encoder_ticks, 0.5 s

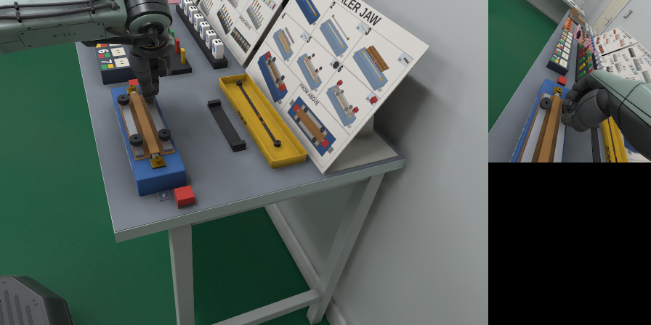R joints 11 18 75 36 -85 -78, 604 23 877, -1 -1 -100, 39 92 -1, 16, tips 19 40 148, 31 75 150, 8 74 149, -13 50 69. Torso joints 789. Base. Camera 375 -690 1361, 42 60 -68, 86 -51 7
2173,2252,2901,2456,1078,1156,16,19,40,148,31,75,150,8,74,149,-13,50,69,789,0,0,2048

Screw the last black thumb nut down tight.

2119,2119,3082,2281,1295,1644,1,22,54,143,29,68,148,8,68,147,-13,52,68,789,0,0,2048
